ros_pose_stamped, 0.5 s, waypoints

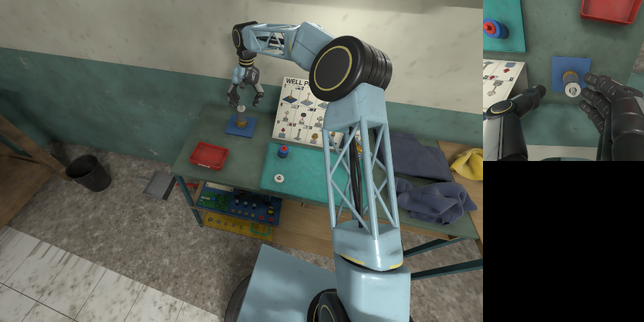R 743 508 198, -1 0 -100, -15 99 0, 66, tips 0 -45 175, 30 43 178, 0 44 178, -30 43 178. Camera 8 232 792, 55 22 -81, 37 -93 0
pose: {position: {x: 0.7425, y: 0.5077, z: 0.1982}, orientation: {x: 0.075, y: -0.997, z: 0.002, w: 0.004}}
gripper: {position: 0.0656}
thumb: {thumb_x: 0.0000, thumb_y: -0.0451, thumb_z: 0.1753}
index: {index_x: 0.0303, index_y: 0.0431, index_z: 0.1781}
middle: {middle_x: 0.0000, middle_y: 0.0438, middle_z: 0.1779}
ring: {ring_x: -0.0303, ring_y: 0.0430, ring_z: 0.1781}

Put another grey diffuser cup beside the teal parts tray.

pose: {position: {x: 0.7666, y: 0.5348, z: 0.1502}, orientation: {x: 0.075, y: -0.997, z: 0.000, w: -0.001}}
gripper: {position: 0.0657}
thumb: {thumb_x: 0.0000, thumb_y: -0.0454, thumb_z: 0.1753}
index: {index_x: 0.0303, index_y: 0.0434, index_z: 0.1781}
middle: {middle_x: 0.0000, middle_y: 0.0437, middle_z: 0.1778}
ring: {ring_x: -0.0303, ring_y: 0.0433, ring_z: 0.1781}
